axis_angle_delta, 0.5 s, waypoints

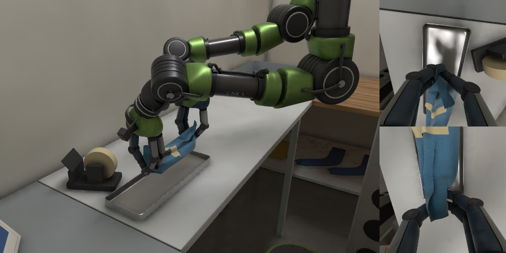R 376 246 80, -1 12 -99, 99 10 0, 0, tips 0 -6 145, 12 8 146, -12 4 147. L 356 451 80, 0 0 -100, 100 10 0, 0, tips 0 3 146, 12 -3 147, -12 -9 147. Base. Camera -128 918 470, 56 -73 -39, -79 -61 1

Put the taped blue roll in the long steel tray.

right position: 0.0 0.0 0.0; thumb: 0.0 1.2 -0.5; index: 0.0 -0.7 -0.3; middle: 0.0 -1.0 -0.5
left position: 0.0 0.0 0.0; rotation: -0.88 -0.31 0.36 0.1; thumb: 0.0 -1.1 -0.6; index: 0.0 0.8 -0.4; middle: 0.0 1.0 -0.5
base: 0.0 1.1 0.1
